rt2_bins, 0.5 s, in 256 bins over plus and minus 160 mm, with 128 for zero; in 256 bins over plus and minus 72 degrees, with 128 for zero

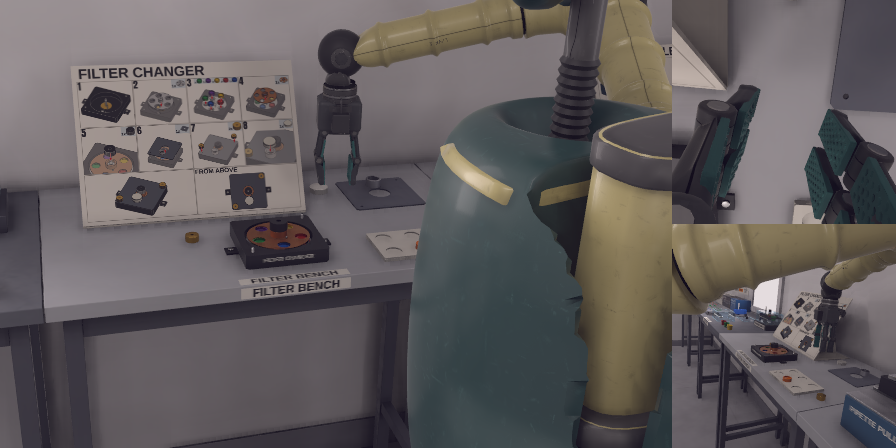R 744 -139 84, 0 0 -100, -46 -89 0, 46. Base. Camera -641 756 717, 76 -50 -41, -53 -85 4

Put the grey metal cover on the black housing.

0 170 46 127 128 128 146 150 128 128 128
